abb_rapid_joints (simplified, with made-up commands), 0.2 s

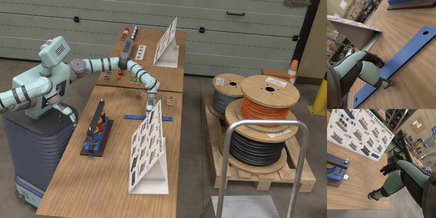R joints 143 94 -93 117 -114 95 -155, 503 -259 1083, 0 0 -100, 100 0 0, 66, tips 12 0 105, 18 79 106, 3 79 105. L joints 83 74 -67 80 136 -66 -28, 626 286 832, 0 0 -100, -49 87 0, 48, tips 13 -9 105, 20 -69 106, 5 -69 105. Torso joints 125. Base. Camera 1469 -1170 2085, -37 73 -58, 87 49 6
T_ROB_R: MoveAbsJ [143.3,94.2,-93.1,117.5,-113.7,94.9,-154.9], v10, fine, tool0;
T_ROB_R: g_MoveTo 66.0;
T_ROB_R: Set_thumb [12.4,0.0,104.8];
T_ROB_R: Set_index [17.8,78.6,105.7];
T_ROB_R: Set_middle [2.9,78.6,105.4];
T_ROB_L: MoveAbsJ [83.2,74.3,-66.7,79.6,135.8,-65.9,-27.9], v10, fine, tool0;
T_ROB_L: g_MoveTo 47.6;
T_ROB_L: Set_thumb [12.8,-9.1,104.6];
T_ROB_L: Set_index [19.8,-69.0,105.6];
T_ROB_L: Set_middle [4.9,-69.4,105.1];
Set_torso [125.5];
Set_base [0.0,0.0,0.0];

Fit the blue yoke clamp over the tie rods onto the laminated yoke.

T_ROB_R: MoveAbsJ [143.3,94.2,-93.1,117.4,-113.7,94.9,-154.9], v10, fine, tool0;
T_ROB_R: g_MoveTo 65.7;
T_ROB_R: Set_thumb [12.5,0.9,104.8];
T_ROB_R: Set_index [17.7,78.0,105.7];
T_ROB_R: Set_middle [2.9,78.8,105.4];
T_ROB_L: MoveAbsJ [83.1,74.4,-66.7,79.7,135.7,-65.8,-27.9], v10, fine, tool0;
T_ROB_L: g_MoveTo 44.4;
T_ROB_L: Set_thumb [12.8,-11.1,104.6];
T_ROB_L: Set_index [19.7,-67.2,105.6];
T_ROB_L: Set_middle [4.9,-66.4,105.1];
Set_base [-0.1,0.2,0.0];
